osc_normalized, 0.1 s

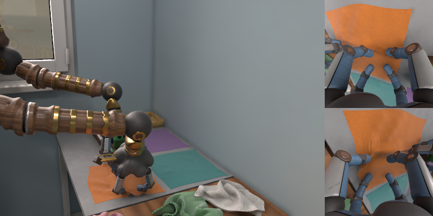R 429 -317 811, 19 41 -89, 89 32 33, 64, tips 0 -43 177, 41 0 177, 0 41 177, -41 0 178. L 474 -185 807, -11 -37 -92, -42 86 -29, 52, tips 0 38 176, 32 0 175, 0 -34 175, -33 0 175. Base. Camera -47 -1023 1341, 63 72 -30, 76 -65 3

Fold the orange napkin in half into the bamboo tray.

[0.004, -0.006, -0.007, -0.024, 0.010, 0.005, 0.49, 0.000, 0.009, -0.002, -0.007, 0.000, -0.002, 0.000, -0.007, -0.002, 0.008, 0.000, -0.002, 0.006, 0.002, -0.003, 0.009, -0.003, 0.002, 0.52, 0.000, -0.008, -0.002, -0.007, 0.000, -0.001, 0.000, 0.006, -0.001, 0.007, 0.000, -0.001, 0.000, 0.000, 0.000]
